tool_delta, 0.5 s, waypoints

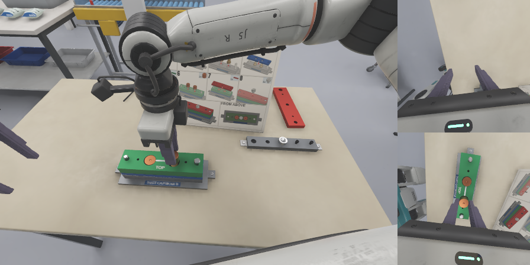R -66 359 227, 0 100 0, 6 0 100, 30. L -389 336 169, 0 100 0, 6 0 100, 70. Base. Camera 467, 0 77 63, 100 0 0

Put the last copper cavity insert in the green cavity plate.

R500500509500500500470 L500500500500500499500 B499500500
